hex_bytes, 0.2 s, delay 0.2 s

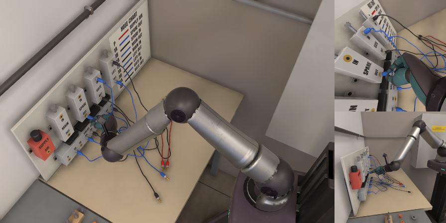R -289 1090 765, -80 39 46, 57 21 80, 0, tips 15 37 124, 16 56 125, 6 43 72, -10 40 65, -21 39 59. Base. Camera 1280, 0 80 59, 100 0 0

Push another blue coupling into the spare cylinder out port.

80C80082F800800800FEA7FF8227F58077D57F18008017EE8018017ED7F97FD7EB800800800
